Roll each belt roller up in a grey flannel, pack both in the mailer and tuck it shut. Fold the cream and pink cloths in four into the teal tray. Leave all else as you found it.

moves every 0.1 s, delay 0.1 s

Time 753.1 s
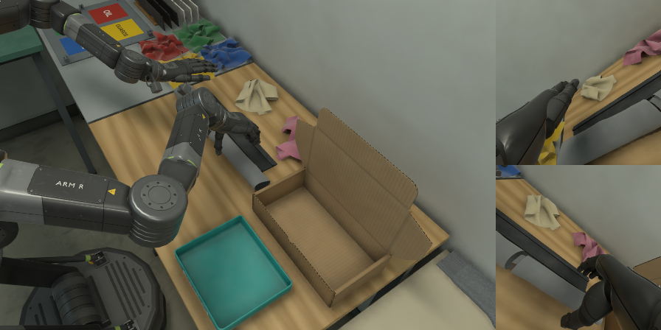C549 R491689433500600500582500557084t515497624i521596626m503597625r487597622l472597606e461634340 L456690490529594519422535448031t561400576i526359600m505349604r483356598l460377585e357627504

Lt500576544i495530522m499536520r503523518l506508510
Lt456591540i496528517m500533514r504529519l510516515
Lt445572522i498518509m500525508r503520512l510516513
Lt458541505m500513503r502515506l506510508
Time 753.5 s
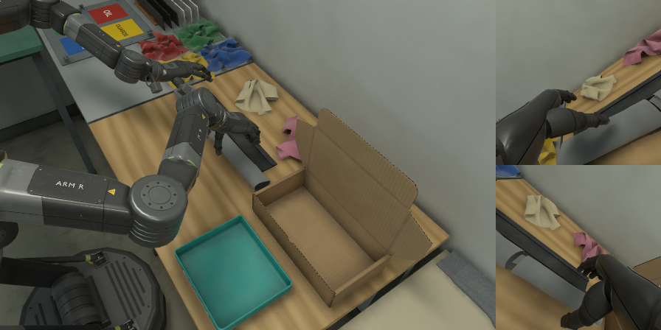C549 R491689433500600500582500557084t515497624i521596626m503597625r487597622l472597606e461634340 L456690490529594519422535448089t539494626i521391623m504387623r486384618l469391599e357627504

Lt481519497r501509503l502503502
Lt489507498l501501501
hold
R500500499501500499500t500501500i500499500m501499500 L499500500t496499500i500502501m500503500r500503500l501501500
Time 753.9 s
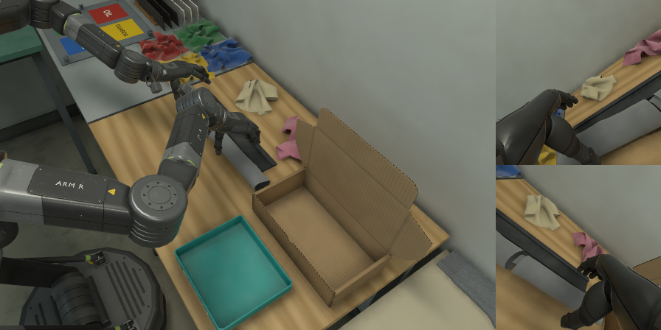C549 R491689433500600500582500557084t515497624i521596626m503597625r487597622l472597606e461634340 L456690490529594519422535448096t516512623i521394624m504394625r487393621l471396603e357627504

R500503500502500497500 L500503500500501501500r500503500
R500506500503500495500t500503500r500499500l500499500 L500506499499501502500t500496501i500505501m500505500r500505500l500502501
R500509501504500494500t500501500 L500508499499502502500t500493502m500501500l500501501
R501511501505500493500t500502500i500499500m500499500l500499500 L500510500499502502500t499496501i500501500m500502500l500503502
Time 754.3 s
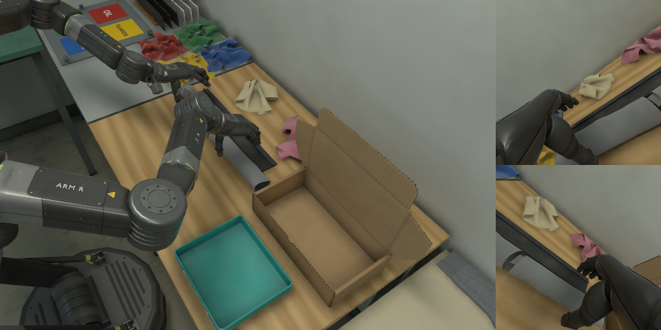C549 R491692434506600504582493557081t515499624i521595626m504596625r487596622l472596606e460636339 L456692490527595518421532449093t516508624i521402626m504398625r487398621l472398603e357627503

R501512501505500493500t500499500r500499500l500498501 L500511500498502502500t499497500i500499499m500504500r500503500l500501501
R500512500505500493500t501500500r500499500l500500501 L500511500498501502500t500498499m500505500r500506500l500501501
R500511500504500494500t500499500 L500510499499501502500t500497499m500505500l500502501
R499511500503500495500t500502500r500498500l500499500 L500510499499501502500t500496500i500502498m500505500r500505500
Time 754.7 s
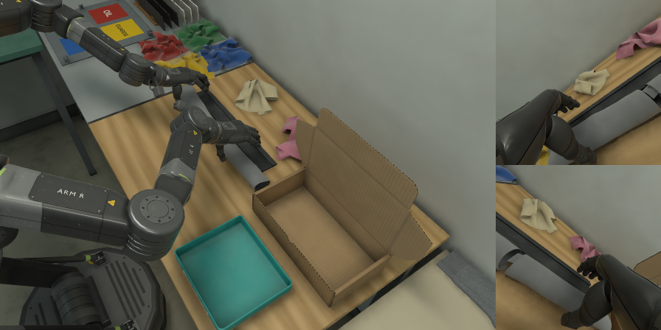C549 R492697434515598511581481556081t515499624i521594626m504595625r487595622l472596607e458641337 L457697491524596515419529449084t515503624i521405627m504402625r487403621l472400605e358629503

R499511500503500496500t500507501i500497500m500498500 L499510499t500492501i500497499m500503500r500502500l500504502
R499511500502500497500t500501500i500500499m499500500r500497500l500499500 L499510499t500497500i500494498m500502500r500503500l500499500
R499511499502500498500t500506500i500497500m500498500 L500510499500500500500t500498500i500498499m500503500l500502501e503503497
R499509500501500498500t500499499m500498500r500498500l499501500 L500509499499500501500t500499499i500505499m500504500r500503500l501504502
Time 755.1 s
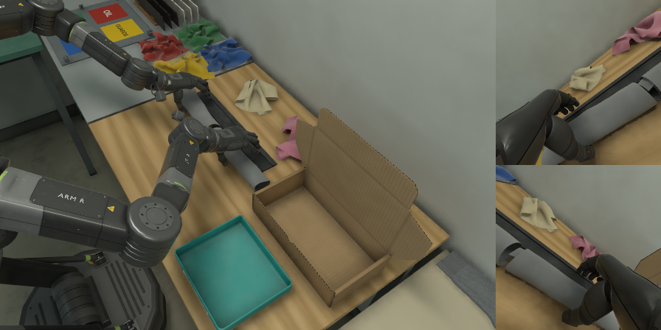C549 R493702435520597514579476556076t515503625i521593625m504594625r487592622l473590609e457645336 L457702490523596514418527450080t515498625i521401626m504406625r488407621l472403606e359631501

R499507499t500502500i500496501r500498500 L499506500t500498500i500501500m500501500
R499504500501500499500t500510500i500492500m500496500 L499504499t500487500i500504501m500503500l500504501
Rt500499500i500499500m500498500 Lt499500500i500504500m500501500l500502501
Rt500497500 Lt500502500i500503500
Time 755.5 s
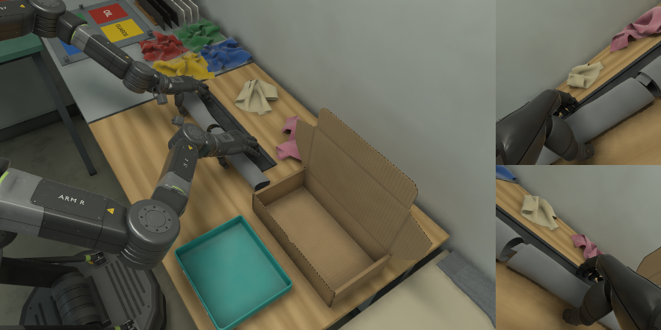C549 R493705435521597515579474555064t515509625i521586626m504590625r488591622l472592608e456647336 L457704490522597513418526450067t515491625i521407626m504409625r488408621l472408608e359632501

Ri500504500 L499499500i500501499
Li500501500
Rt500502500i500498500m500497500r500497500l500497501 Lt500498500i500501500m500503500r500503500l500502501
Rt500508500i500492500m500492500r500491500l500492501 Lt500492500i500506500m500508500r500509500l500507501
Rt500511500i500489500m500488500r500488500l500488501 Lt500489500i500510500m500512500r500513500l500512501
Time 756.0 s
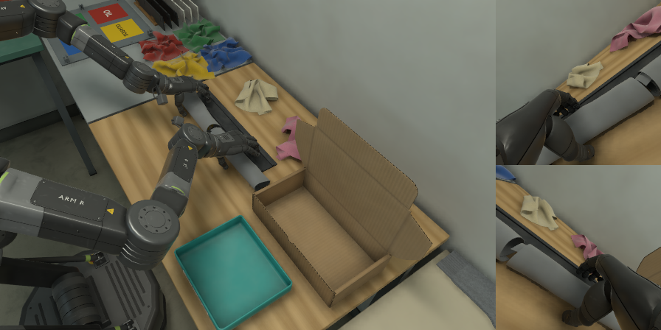C549 R493705435521597515579474555069t515504625i521589626m504589625r488589622l472590609e456647336 L457705490522597514418526450070t515495625i521409626m504411625r488410621l472409609e359632501

Rt500510500i500489500m500488500r500488500l500489500 Lt500489500i500510500m500512500r500512500l500512500
Rt500510500i500489500m500488500r500488500l500490500 Lt500490500i500511500m500512500r500512500l500511500
Rt500509500i500488500m500488500r500489500l500490500 Lt500491500i500511500m500512500r500511500l500510500
Rt500509500i500494500m500495500r500495500l500496500 Lt500491500i500512500m500505500r500505500l500505500
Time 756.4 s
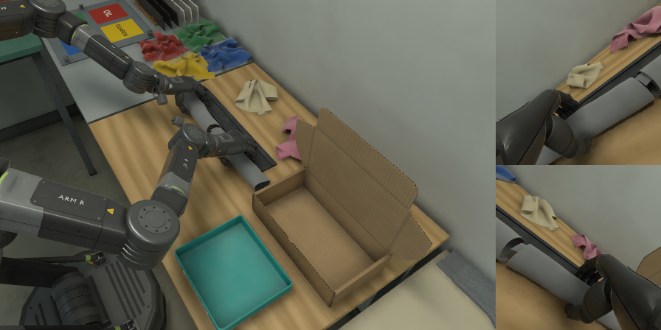C549 R493705435521597515579474555042t515517625i521574626m504574626r488574622l472575610e456647336 L457705490522597514418526450043t515482625i521422626m504426625r488426621l472424609e359632501

Rt500502500m500499500r500495500l500496500 Lt500497500i500506500m500505500r500505500l500504500
Rt501514497i500491498m500495498r500493500l500494500 Lt500495500i500505500r500503500
Rt502526493i499484496m500491497 Lt500492498i500506499m500504499r500507500l500505500
Rt502533490i499481495m500489497r500492498 Lt501479495i500512497m500507498l500505500
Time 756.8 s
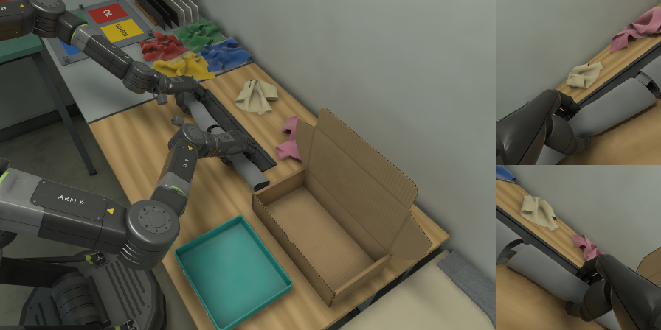C549 R493704435521597515579474555037t516518625i521570626m504570625r487569622l472568610e456647336 L457704490522597514418526450037t515481625i521429626m504430626r487431622l472430609e359632501

Lt502469491i500517495m500509497r500506500l500505500
Rt501530491i500482495r501494498l500498500 Lt502471492i500515496r500505499
Lt501472493
Rt500527492i500483495r501496499l500498500 Lt501474494i500514497m500507498
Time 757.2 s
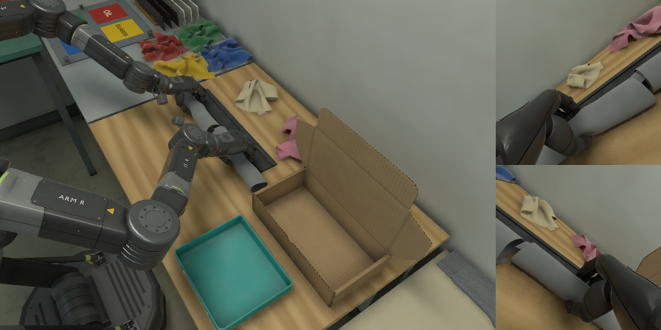C549 R493704435521597515579474555036t518520625i521571626m504570626r487568622l472565610e456647336 L457704490522597514418526450036t516481625i521430626m504431626r487432622l472435609e359632501

Rt499525494i500484496m500491498 Lt501475494i500513497
Rt499523495i500485497m500492498 Lt500476494l500501500
Rt499522495i500486497r500497499 Lt500478495i499512497m501506498
Rt499521495 Lt500480496i500511498r501503499
